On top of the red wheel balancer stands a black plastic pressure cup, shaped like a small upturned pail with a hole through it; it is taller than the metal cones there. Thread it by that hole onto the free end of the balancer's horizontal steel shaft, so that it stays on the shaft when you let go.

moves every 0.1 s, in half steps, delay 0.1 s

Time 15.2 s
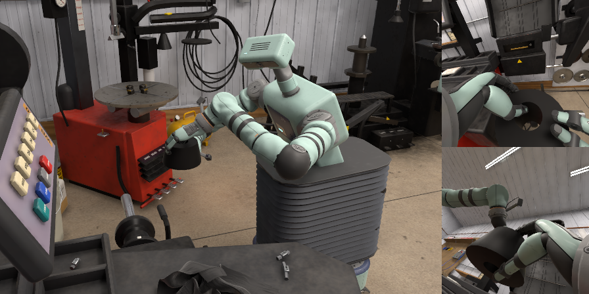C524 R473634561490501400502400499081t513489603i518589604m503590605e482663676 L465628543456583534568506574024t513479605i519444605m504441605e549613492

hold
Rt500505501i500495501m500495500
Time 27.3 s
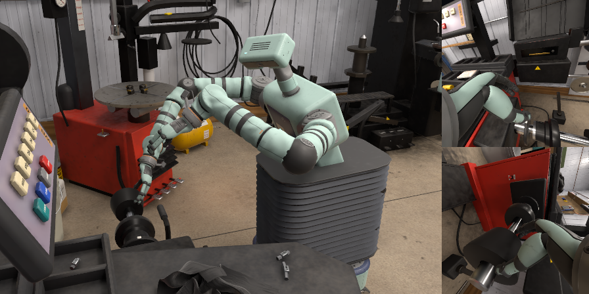C524 R425693580443579476536498407078t514496604i518587605m504586606e468613664 L458618520451583527556506583046t513490605i518432605m504432606e553608490

R547426518t499498500
R550418518
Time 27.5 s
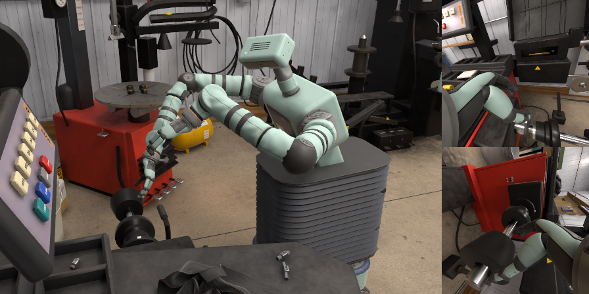C524 R428687582443579476536498407081t513489603i518589604m504589606e469607667 L458618520451583528556506582046t513490605i518432605m504432606e553608490

R547420518
R537434514
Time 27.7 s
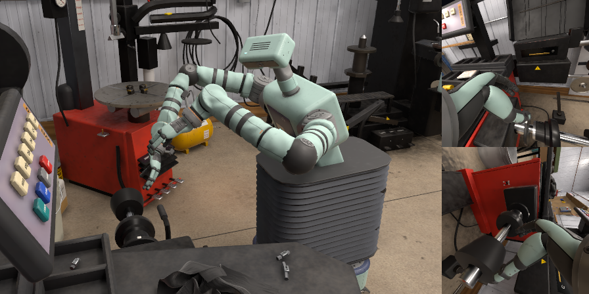C524 R434678584443578476536498407081t513488603i518589604m503589606e470599671 L458617520451583527556506582046t513490605i518432605m504432606e553608490

R526452508
R514472506
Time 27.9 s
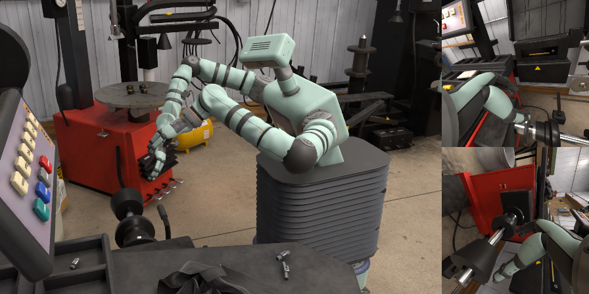C524 R438671585443578476536498407081t512489603i518589604m503589606e472592673 L458617520451583527556506582046t513490605i518432605m504432606e553608490

hold
hold
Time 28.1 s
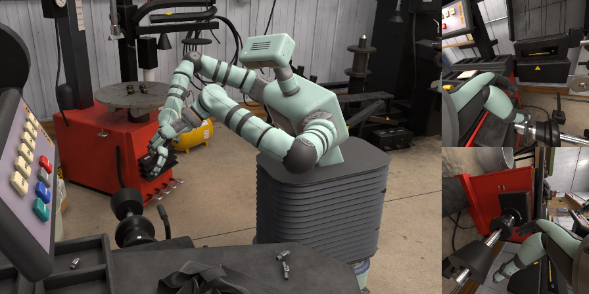C524 R439668586443579476536498407081t512489603i518589604m503589606e473589673 L458618520451583528556506583046t513490605i518432605m504432606e553608490

hold
hold
hold
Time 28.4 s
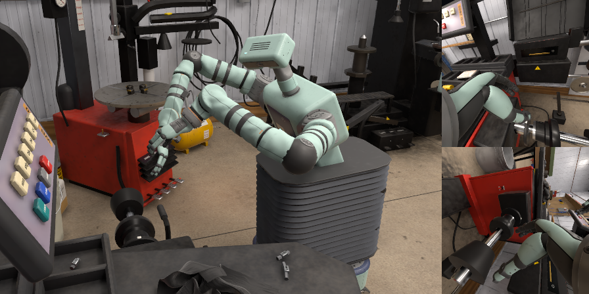C524 R439668586443579476536498407081t512489603i518589604m503589606e474589673 L458618520451583527556506582046t513490605i518432605m504432606e553608490

hold
R500498500
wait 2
